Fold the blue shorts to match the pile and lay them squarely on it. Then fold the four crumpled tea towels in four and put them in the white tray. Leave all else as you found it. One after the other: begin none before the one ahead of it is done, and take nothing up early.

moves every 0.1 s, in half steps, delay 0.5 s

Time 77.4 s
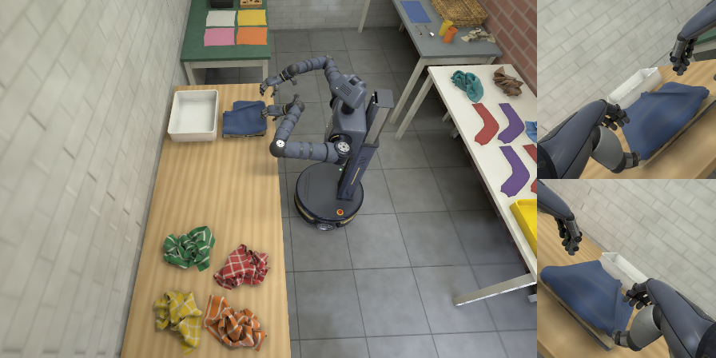C558 R497819613467593485411464473052t515513625i521580625m504580625r487581621l472583610e593807674 L499819563466593513591536481052t515487624i521420625m504419625r487419622l473417609e513787474

R489486504502498492500 L491486496
hold
R502500501500500500500 L502498501500500500500
hold
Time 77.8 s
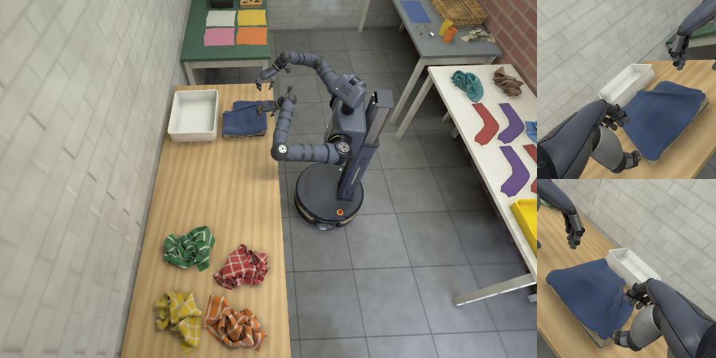C558 R493808615487598485408483465052t515513625i521580625m504580625r487581621l472583610e578803670 L495808559486598514595517473052t515487624i521420625m504419625r487419622l473417609e514784468

hold
B500500503
B501500510
B501500518
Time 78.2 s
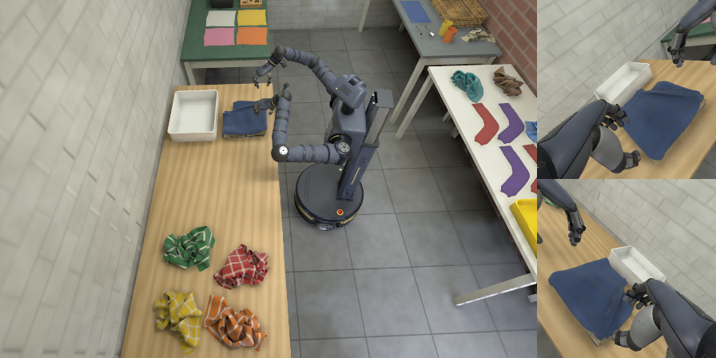C558 R491805616492599486408487463052t515513625i521580625m504580625r487581621l472583610e575802668 L493805559491599514595513471052t515487624i521420625m504419625r487419622l473417609e515784467

B502500525
R497500496 L499500497 B502500532
L499500497 B503500538
B503500545
